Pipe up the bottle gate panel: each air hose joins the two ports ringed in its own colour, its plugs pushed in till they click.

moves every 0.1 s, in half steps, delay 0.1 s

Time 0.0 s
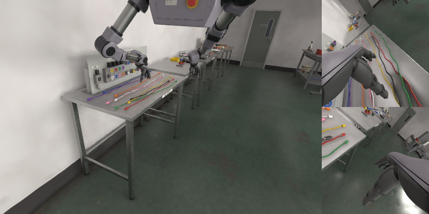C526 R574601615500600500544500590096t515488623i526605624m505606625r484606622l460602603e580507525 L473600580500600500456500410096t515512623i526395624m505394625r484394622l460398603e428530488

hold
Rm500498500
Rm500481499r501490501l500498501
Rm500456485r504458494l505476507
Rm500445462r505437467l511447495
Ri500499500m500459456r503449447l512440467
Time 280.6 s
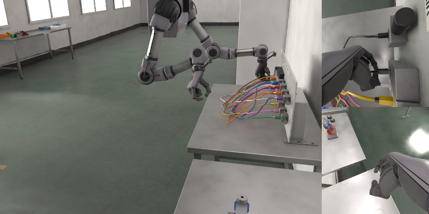C521 R551625600548585478420533450011t515528608i523565609m505543574r489540566l473538560e481607655 L676650749527576440518435426000t514467608i521452610m505455563r488458556l472461551e586597759

L536480487
hold
L532482486
L523488493
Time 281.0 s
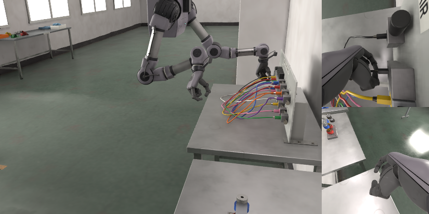C521 R550625601548585478420532450011t515528608i523565609m505543574r489540566l473538560e481607655 L677650749527576441519436426000t514466608i521450609m505455563r488458556l472461551e588595758

L512494500
L503500506
L496506509
L495506507
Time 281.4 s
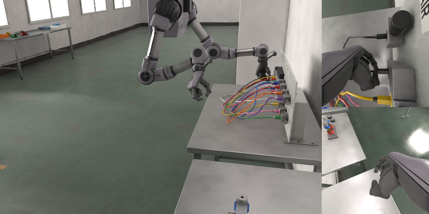C521 R551625600548585477420533450011t515528608i523565609m505543574r489540566l473538560e481607655 L677650750528575440517434426000t514467608i521451610m505455563r488458556l472461551e586597760

Lt503488495i499511492r500499500l500499499
Lt503487494i499511491
Li499512490
hold
Lt503490496i500505494m500500502r500501502l500501502
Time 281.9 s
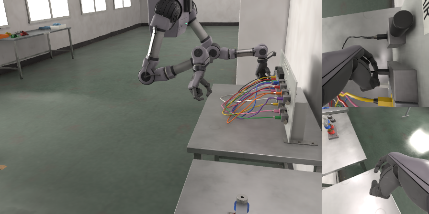C521 R552625600549584477420533450011t515528608i523565609m505543574r489540566l473538560e481607655 L677651750528575440517434426000t513468609i521453610m505455563r488457556l472460551e585598760

L497502505t503498498i501493498m500501507r500503506l501502505
L499502504t502503500i501484500m500501507r500502506l500501506
L497498507t502504500i502483501m500500506r500502507l500500506
L497490515t501504501i501489502m500500506r500501506l500501504
L492480520t501502500m500500504l500501503
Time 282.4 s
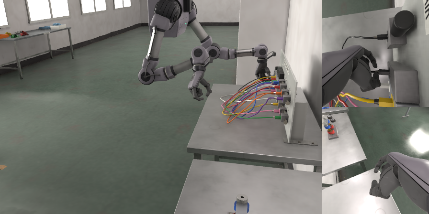C521 R552625600548584477420533450011t515528608i523565609m505543574r489540566l473538560e481607655 L677650750528575440517435426008t515471609i522439609m505456570r489460562l473461557e585598760

L485470525
L479462529t500500499i500501500
L468456537502500498500t500499500
L457454539503502495500
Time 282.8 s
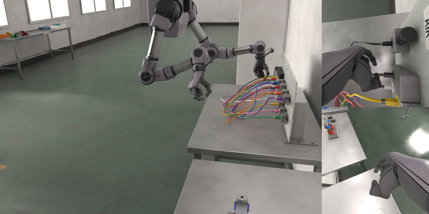C521 R552625600548585477420533450011t515528608i523565609m505543574r489540566l473538560e481607655 L674644756528575440517435426012t516472608i523435610m505456574r489460566l473462560e582599766

L441456544507504495500
L432456548509506492500
L422458548510508490500
L417460545512510489500
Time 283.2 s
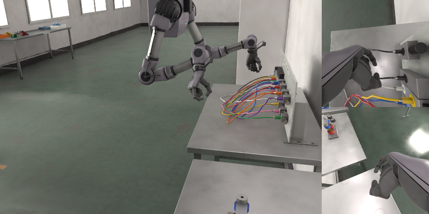C521 R552625600549585478420533450011t515528608i523565609m505543574r489540566l473538560e481607655 L662635765531576443512438423010t516472609i522436610m505456574r489460566l473462560e571604776

L421464534510512490500
L431468524508512490500
L448476516507510493500
L463484509505508495500
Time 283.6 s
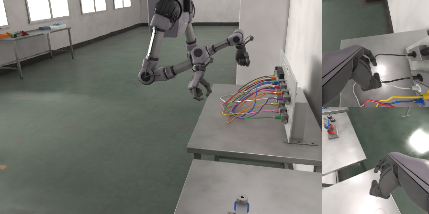C521 R552625600548585478420533450011t515528608i523565609m505543574r489540566l473538560e481607655 L646627772533578447501444417010t516471609i522436610m505456574r489460566l473462560e555606790

L482492503
hold
hold
hold
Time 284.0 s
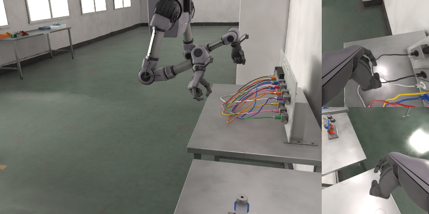C521 R552625600548585477420533450011t515528608i523565609m505543574r489540566l473538560e481607655 L641624774533579448497446416010t516471609i522436610m505456574r489460566l473462560e550605794

hold
hold
hold
hold
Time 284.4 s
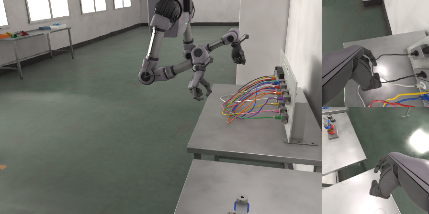C521 R552625600548584477420533450011t515528608i523565609m505543574r489540566l473538560e481607655 L641625774533579448497446416010t516471609i522436610m505456574r489460566l473462560e550605794

hold
hold
hold
hold
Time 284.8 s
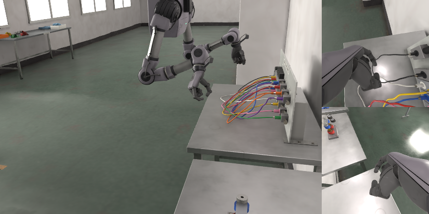C521 R552625600548584477420533450011t515528608i523565609m505543574r489540566l473538560e481607655 L641625774533579448497446416010t516471609i522436610m505456574r489460566l473462560e550605794

done
